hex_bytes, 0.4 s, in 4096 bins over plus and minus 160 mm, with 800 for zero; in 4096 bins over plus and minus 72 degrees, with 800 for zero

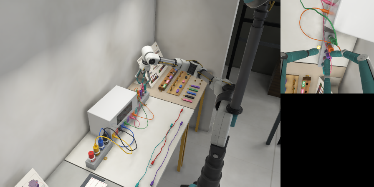R 13 1197 1661, -14 98 12, -71 -18 68, 25, tips 0 -31 199, 13 7 200, -9 5 199. Base. Camera 2341, 0 62 79, 100 0 0

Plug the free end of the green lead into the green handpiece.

8CF96AA208DB7EE871DAF800800800800800800800800800800800800
